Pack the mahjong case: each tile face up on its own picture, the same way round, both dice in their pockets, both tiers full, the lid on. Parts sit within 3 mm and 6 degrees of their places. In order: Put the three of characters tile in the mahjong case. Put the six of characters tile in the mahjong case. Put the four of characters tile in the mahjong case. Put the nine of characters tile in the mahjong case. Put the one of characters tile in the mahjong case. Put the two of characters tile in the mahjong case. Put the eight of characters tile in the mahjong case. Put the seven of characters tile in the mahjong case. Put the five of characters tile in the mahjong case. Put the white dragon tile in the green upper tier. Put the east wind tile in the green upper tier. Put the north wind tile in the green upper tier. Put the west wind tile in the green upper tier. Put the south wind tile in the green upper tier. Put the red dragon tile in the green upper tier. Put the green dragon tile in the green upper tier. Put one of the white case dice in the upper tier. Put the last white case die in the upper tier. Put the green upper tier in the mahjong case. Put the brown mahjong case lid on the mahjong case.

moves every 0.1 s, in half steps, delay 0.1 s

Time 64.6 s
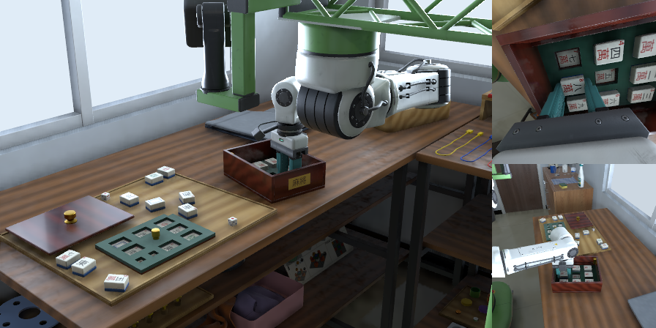C522 R525666623500600500443500582039e600594591

hold
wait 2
R500498500500500500510
R500498500500500500509
hold
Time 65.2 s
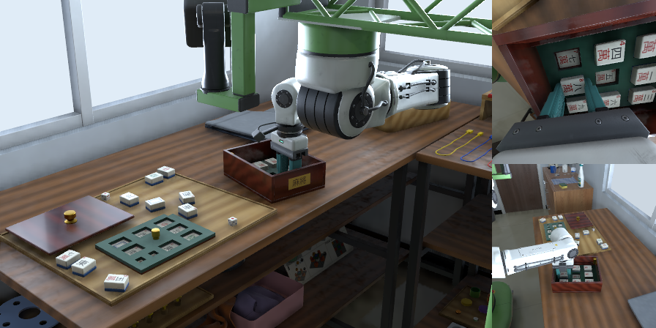C522 R525666623500600500443500583039e600594591

hold
hold
hold
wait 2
R500480498
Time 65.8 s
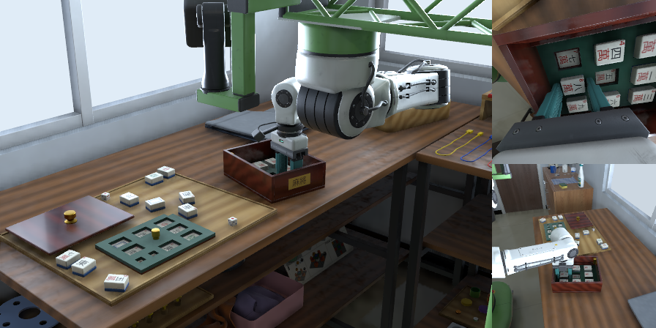C522 R525666623500600500443500582048e600594591

R500456498
R500428500e506466499
R497412497498502500500
R472422477498510500500
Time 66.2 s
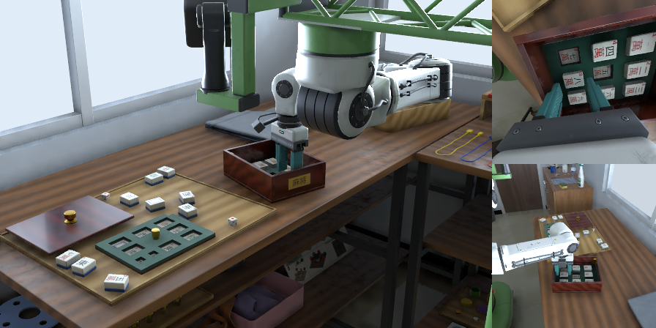C522 R525658623500600500443500583048e601589591

R444446456500518500500
R419476434500524500500
R402494420500528500500
R395506414500528500500
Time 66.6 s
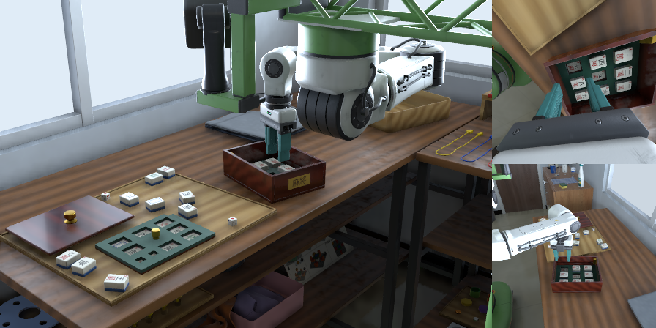C522 R515646615500600500453500588048e595583596

R395510414500528502500
R394512416500530502500e389522552
R395512414500530500500
R395510414500530500500
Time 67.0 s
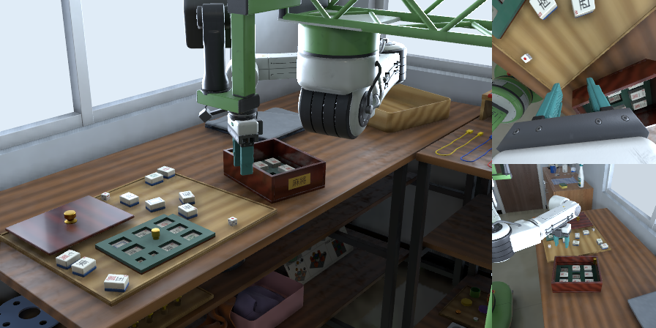C522 R493648597500600500473500596048e575585607

R395510414500530502500
R394510416500530502500
R395510414500528500500
R395510414500528500500
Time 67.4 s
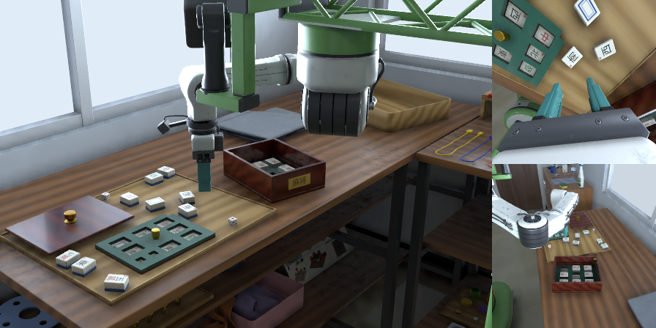C522 R471650579500600500494500600048e545588614

R397512414500530502500e360520484
R396510416500530502500e361524470
R394510416500530502500
R395510414500530502500
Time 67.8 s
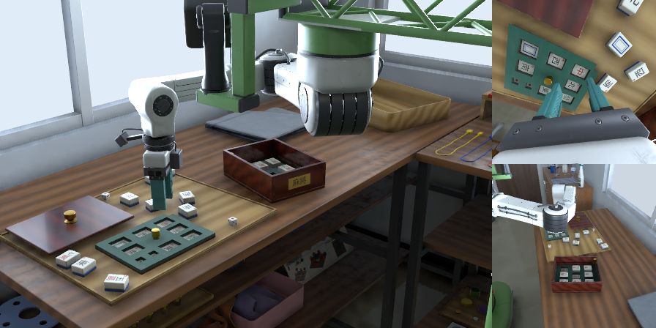C522 R449652560500600500515500599048e514592611

R397510414500528502500
R396510416500528500500
R396510418500528500500
R401512422500528502500
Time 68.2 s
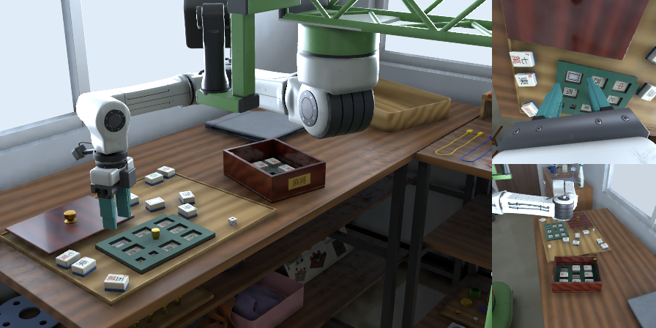C522 R427655542501600500535500594048e488594598

R412516430500524502500
R438522451500516502500
R463522473500510502500
R486514491
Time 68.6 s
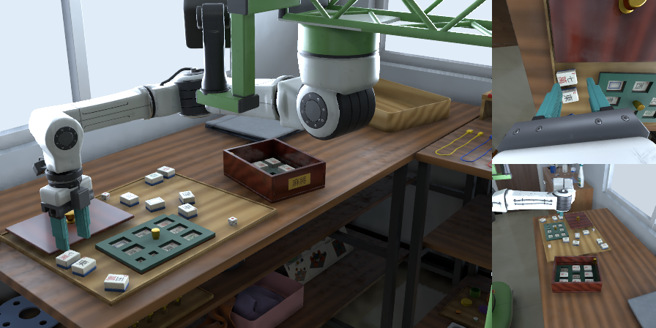C522 R410658527501600500550500586048e470596583

hold
R500500502
hold
hold
